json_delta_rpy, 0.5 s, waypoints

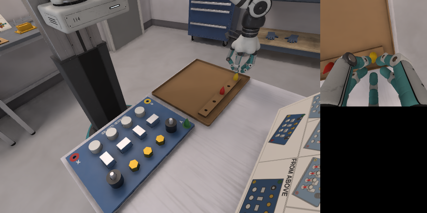R 682 370 79, 0 0 -100, 94 35 0, 26, tips 0 -21 147, 20 -6 146, 13 17 147, -12 17 147, -20 -7 147. Camera 874 -326 513, -51 48 -71, 74 67 -8

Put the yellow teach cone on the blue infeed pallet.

{"arm": {"position": {"x": 1.3, "y": -1.3, "z": -46.5}, "rotation": {"roll": 0.1, "pitch": 0.0, "yaw": 0.0}, "grip": 0.17, "index": {"index_x": 0.6, "index_y": 0.0, "index_z": -0.2}, "middle": {"middle_x": 0.5, "middle_y": 0.5, "middle_z": 0.0}, "ring": {"ring_x": 0.1, "ring_y": -0.1, "ring_z": 0.0}, "little": {"little_x": 0.1, "little_y": -0.1, "little_z": 0.0}}}
